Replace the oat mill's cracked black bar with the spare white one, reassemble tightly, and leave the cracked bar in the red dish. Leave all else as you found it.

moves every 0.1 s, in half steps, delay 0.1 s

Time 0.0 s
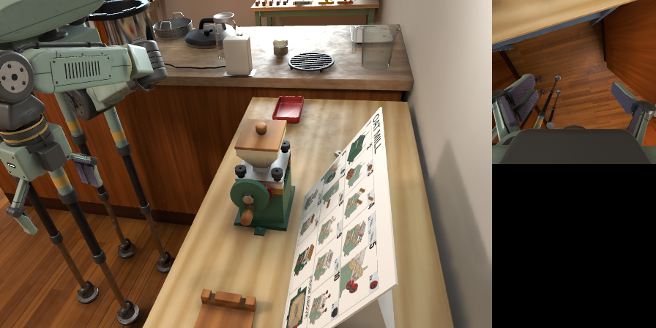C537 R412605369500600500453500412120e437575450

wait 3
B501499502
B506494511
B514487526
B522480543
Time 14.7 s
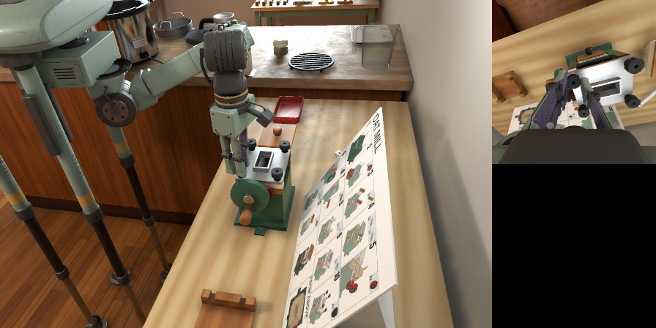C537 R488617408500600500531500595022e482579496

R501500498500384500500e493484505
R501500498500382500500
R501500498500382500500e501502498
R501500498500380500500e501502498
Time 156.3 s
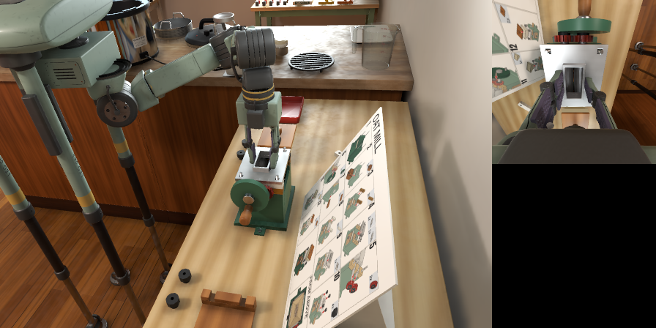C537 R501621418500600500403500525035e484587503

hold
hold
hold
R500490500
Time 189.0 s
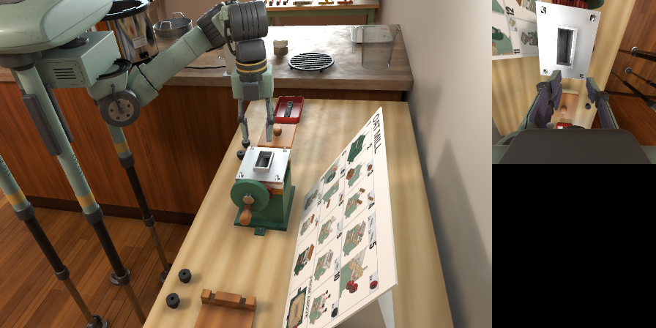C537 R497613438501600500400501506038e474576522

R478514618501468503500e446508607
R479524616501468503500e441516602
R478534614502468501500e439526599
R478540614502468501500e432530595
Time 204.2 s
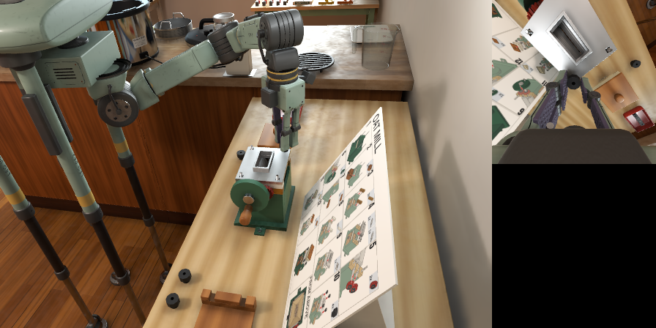C537 R513617429499600500463500593023e482585508

R503500499500614500500e499502502
R503500499500616500500e497494501
R503500499498618499500e503506499
R503500499498618499500
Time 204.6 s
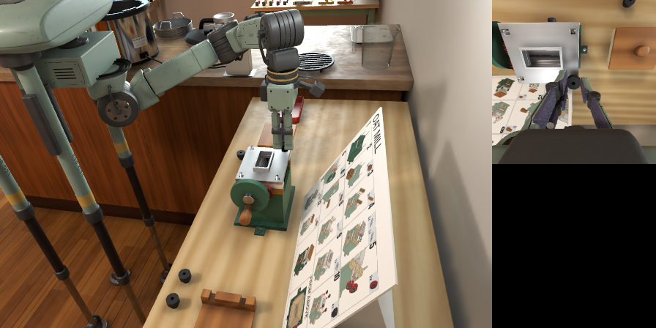C537 R514617429499600500535500594023e483586508

R501500498498610499510e505508496
R501500498498568499508
R500500500
R500500500500504500500
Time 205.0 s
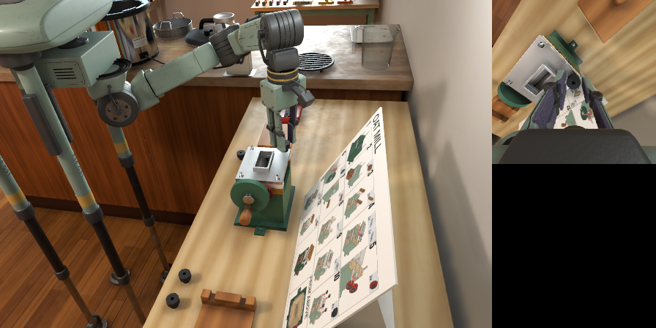C537 R514617429500600500584500554031e483588508

hold
hold
R500500500500452500500e494484503
R500500500500404500500
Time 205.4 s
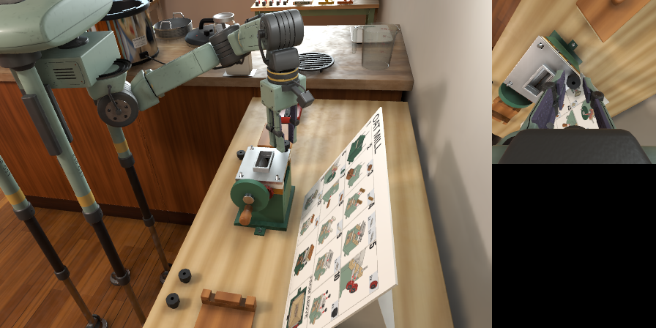C537 R514617429500600500577500564031e483587508

R500500500500384500500e489474508
R500500500500384500500
R500498500500384500500e485470506
R500500500500384500500
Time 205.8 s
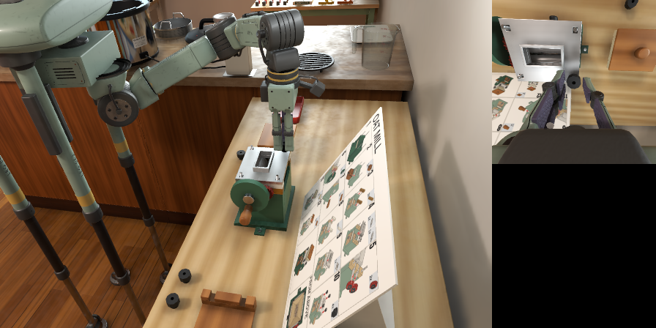C537 R514617429500600500511500599031e481583508

R500500500500382500500e484470505
R500500500500384500500
R500500500500384500500e496492503
R500500500500386500500
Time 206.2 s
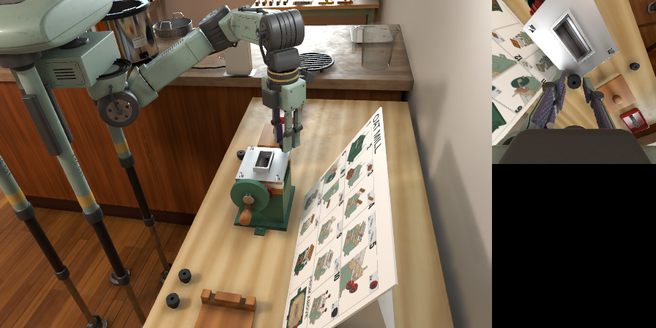C537 R514617429500600500424500565031e478577509

R500500500500384500500e499502502
R500500500500382500500
R500500500500382500500e502504501
R500500500500384500500
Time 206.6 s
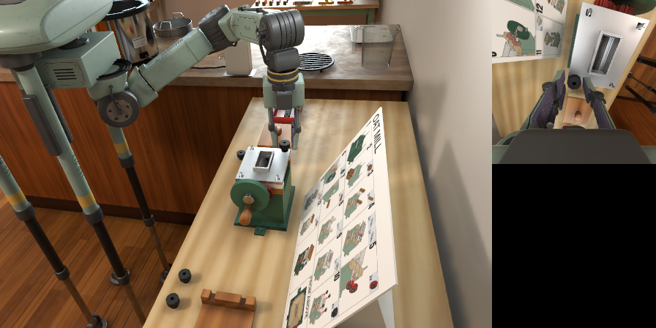C537 R514617429500600500402500482031e478576509

R500500500500386500500e500500500
R500500500500382500500e500502500
R500500500500384500500e502504501
R500500500500386500500e502502501
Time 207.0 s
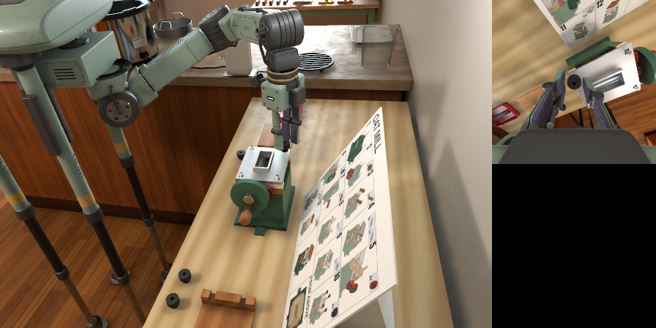C537 R514617429500600500449500414031e478577509

R500500500500382500500
R500500500500384500500e500502500
R500500500500384500500
R500500500500384500500e503506499
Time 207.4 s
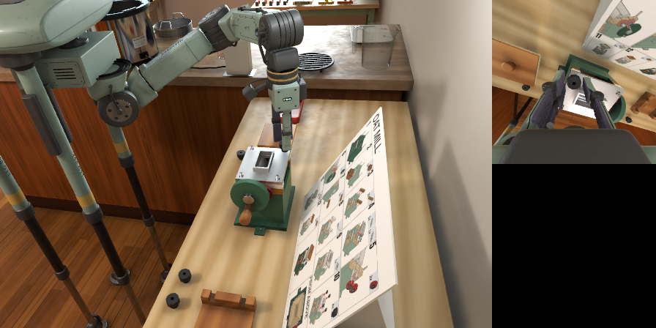C537 R514617429500600500532500405031e478576509

R500500500500382500500
R500500500500384500500e502502501
R500500500500382500500
R500500500500390500483
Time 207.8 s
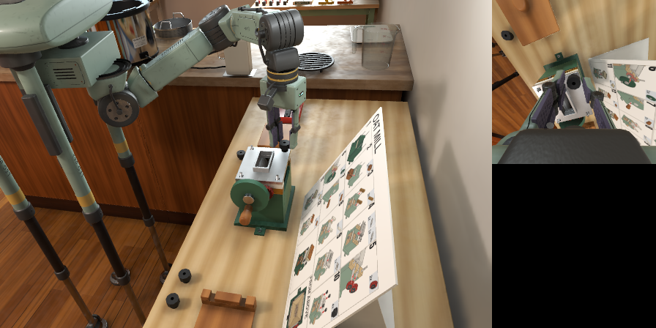C537 R514617429500600500593500464031e478576509

R500500500500430500500
R500498500
hold
R500500500500500500500
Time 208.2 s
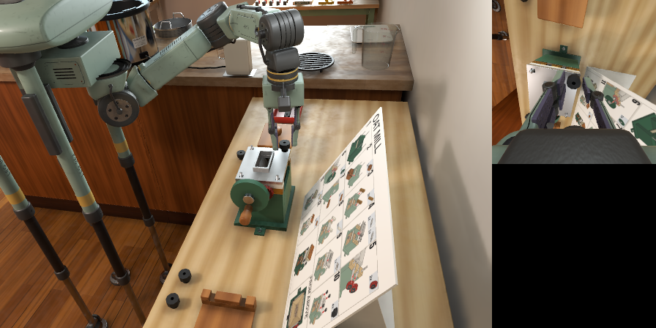C537 R514617429500600500600500494025e477574509

hold
R500500500
hold
hold
